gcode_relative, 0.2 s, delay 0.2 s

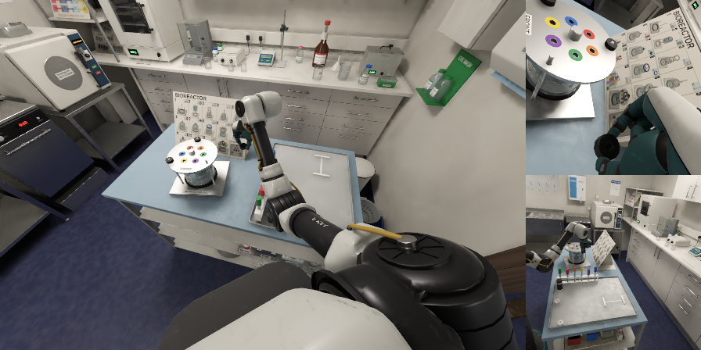R 589 -195 225, -1 0 -100, 89 46 -1, 13, tips 15 27 124, 15 65 125, 6 45 63, -10 43 56, -22 42 51. Base. Head -25 50. Camera 63 -36 688, 58 -27 -77, -42 -91 0

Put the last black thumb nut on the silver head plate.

G91 G1 X0.0 Y0.0 Z0.0 A0.0 B0.0 C0.0 S0.0
M100 (base) 0.0 0.0 4.8
